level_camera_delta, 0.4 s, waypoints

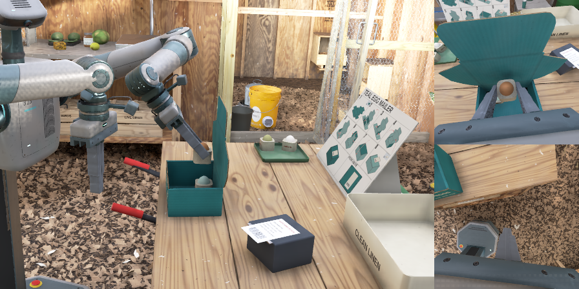R -250 499 1079, 0 100 0, -27 0 -96, 0. L -18 505 1365, 64 76 6, 14 -4 -99, 48. Base. Camera 1510, 2 33 94, 100 -5 0

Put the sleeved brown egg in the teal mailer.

R500500500500500500500 L516520464505502497496 B500500500
